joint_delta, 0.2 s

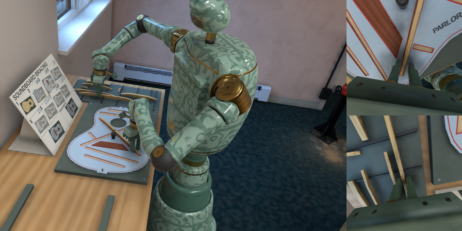R joints 91 77 -121 96 -112 65 -154, 375 -483 26, -1 0 -100, 39 92 0, 12. L joints 56 14 -87 110 92 -119 65, 302 2 33, 0 0 -100, -93 -37 0, 22. Torso joints 387. Base. Camera 647 1027 940, -37 -75 -55, -93 34 15

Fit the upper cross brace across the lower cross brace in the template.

R499499500498502499499488 L501499500499502499500478 B500500500
